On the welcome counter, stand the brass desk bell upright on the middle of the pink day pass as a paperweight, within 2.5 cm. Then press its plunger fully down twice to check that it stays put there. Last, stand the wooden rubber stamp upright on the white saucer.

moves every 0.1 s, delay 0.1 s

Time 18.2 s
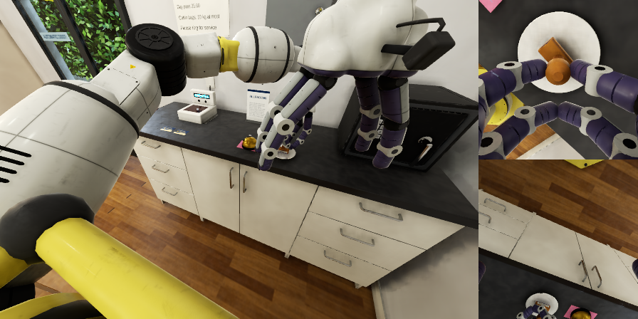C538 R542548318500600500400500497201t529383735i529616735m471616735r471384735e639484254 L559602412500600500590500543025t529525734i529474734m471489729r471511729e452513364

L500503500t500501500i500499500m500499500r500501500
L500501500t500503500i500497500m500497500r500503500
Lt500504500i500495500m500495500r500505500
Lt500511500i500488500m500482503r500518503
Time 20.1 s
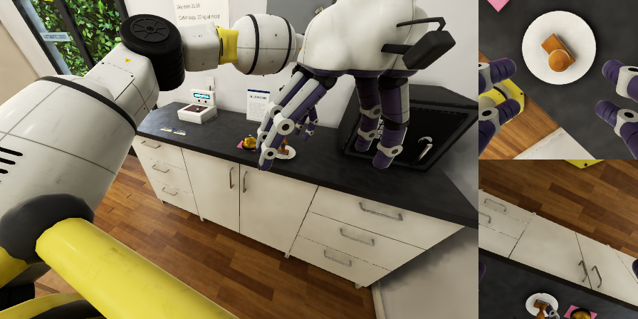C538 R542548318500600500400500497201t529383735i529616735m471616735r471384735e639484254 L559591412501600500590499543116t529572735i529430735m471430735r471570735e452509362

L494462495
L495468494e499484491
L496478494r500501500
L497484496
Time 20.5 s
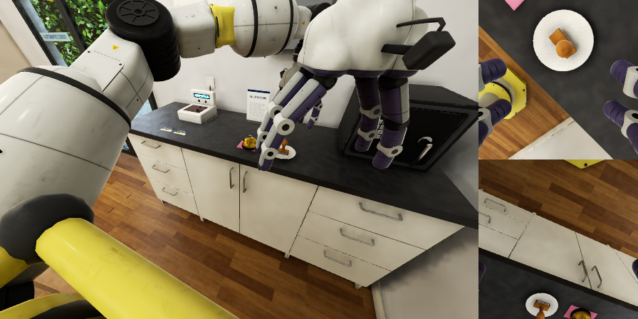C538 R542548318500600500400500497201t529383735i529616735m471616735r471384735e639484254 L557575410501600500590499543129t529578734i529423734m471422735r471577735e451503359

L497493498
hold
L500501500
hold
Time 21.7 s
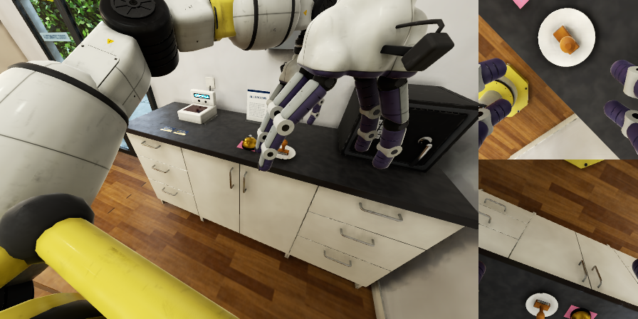C538 R542548318500600500400500497201t529383735i529616735m471616735r471384735e639484254 L556571409500600500590500543130t529578734i529423734m471422735r471577735e451501358

hold
hold
hold
hold
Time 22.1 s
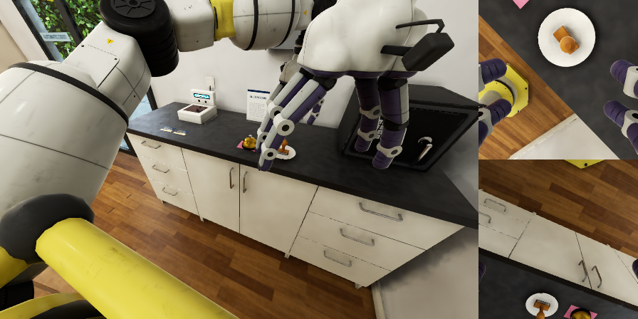C538 R542548318500600500400500497201t529383735i529616735m471616735r471384735e639484254 L556571409500600500590500543130t529578734i529423734m471422735r471577735e451501358

done
